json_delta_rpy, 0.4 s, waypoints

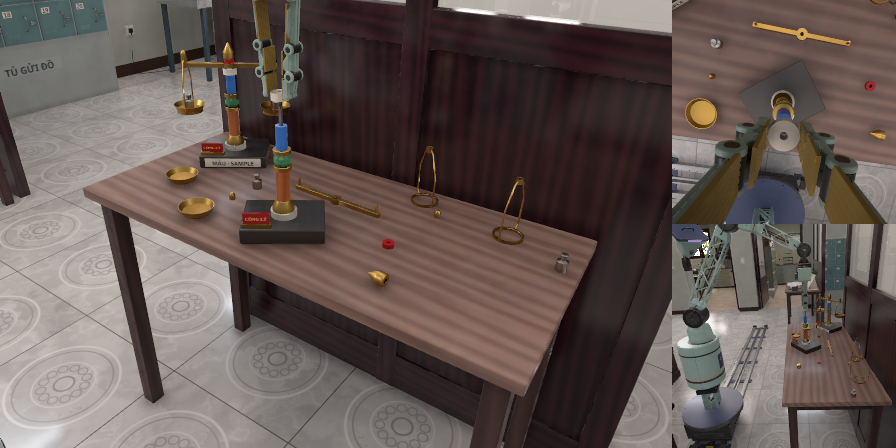R 778 -115 1081, 0 -2 -100, -15 -99 2, 34. Base. Camera -106 -638 1365, 79 35 -50, 42 -91 2

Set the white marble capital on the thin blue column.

{"arm": {"position": {"x": 0.1, "y": 1.1, "z": -9.6}, "grip": 0.18}, "base": {"forward": -0.1, "left": -0.1, "turn_left": 0.0}}
